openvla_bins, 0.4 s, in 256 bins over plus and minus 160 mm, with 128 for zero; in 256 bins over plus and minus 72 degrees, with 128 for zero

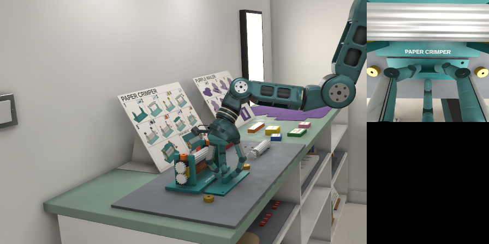R 124 147 1146, 7 98 19, 85 -16 50, 35, tips 0 -26 153, 22 13 152, -23 13 152. Base. Camera 1277, -7 -98 -19

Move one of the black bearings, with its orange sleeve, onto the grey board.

117 88 116 128 128 128 68 128 126 128 130 129 128 126 129 128 128 128 128
